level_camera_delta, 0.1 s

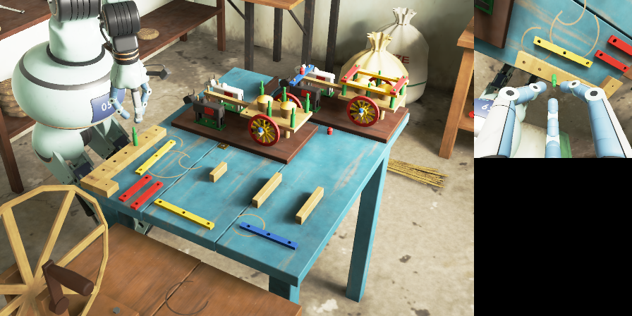R -263 735 1222, 1 100 0, -58 1 -82, 26, tips 0 -21 147, 19 11 147, -18 10 147. Base. Camera 849, 0 58 81, 100 1 0

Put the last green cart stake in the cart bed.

R494505498500501500501t500500500i500500500m500500500
